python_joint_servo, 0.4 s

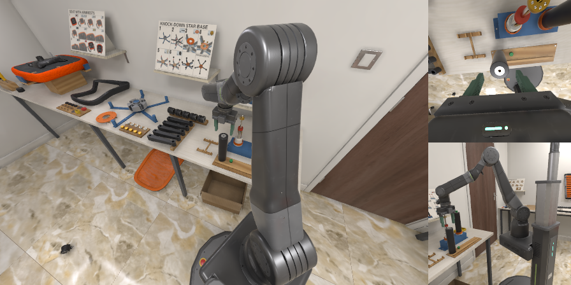R joints -68 36 79 0 65 46, 317 455 236, 0 0 -100, 38 -93 0, 72. Torso joints 451. Base. Camera -115 62 744, 47 51 -72, 73 -68 0
arm.servo_j([-1.182, 0.629, 1.381, -0.003, 1.133, 0.796])
arm.gripper.move(0.072)
torso.move(0.451)
base.move(0.000, 0.000, 0.000)

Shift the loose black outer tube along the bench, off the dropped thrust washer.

arm.servo_j([-1.183, 0.642, 1.397, -0.001, 1.101, 0.795])
